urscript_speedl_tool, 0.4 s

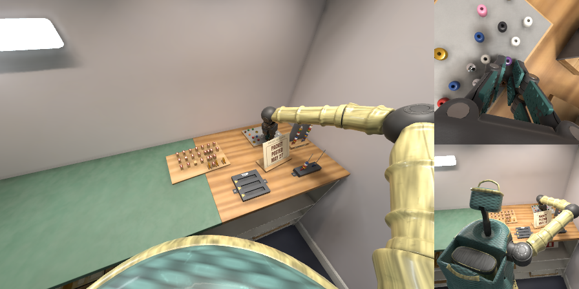R 354 627 749, 31 91 27, 66 0 -75, 14. Base. Camera 669, 0 68 73, 100 0 0

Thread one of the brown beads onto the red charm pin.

speedl(in_tool([0.012, 0.000, -0.025, 0.00, 0.00, 0.00]), a=5)
rq_move(229)
set_base([0.000, 0.000, 0.000])
